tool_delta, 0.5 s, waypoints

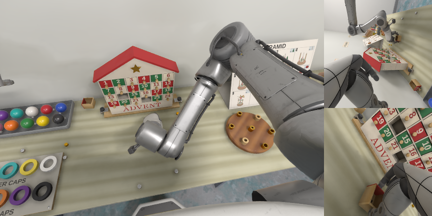R -20 626 338, 32 94 12, -33 0 94, 30, tips 13 17 134, 16 80 135, 7 47 74, -11 44 66. L -476 319 328, -2 72 69, -100 3 -6, 34, tips 13 -16 134, 16 -85 136, 7 -47 80, -11 -43 71. Base. Camera 659, 0 80 60, 100 0 0

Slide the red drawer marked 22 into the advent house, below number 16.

R493500481499500498485t501515498i502486497m500501495r500502495 L500500500500500500501t500500500m500500500r500499500 B500500500
